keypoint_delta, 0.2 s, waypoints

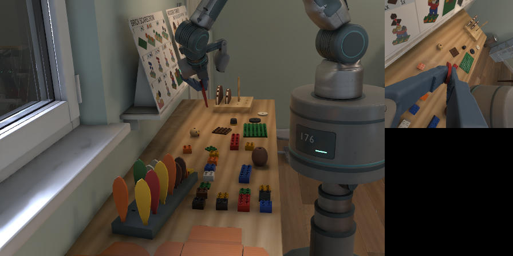R 22 312 1400, 12 73 67, 94 -30 17, 5. Base. Camera 569, -1 31 95, 100 4 0

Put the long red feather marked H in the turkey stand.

R513523545509480519501484513
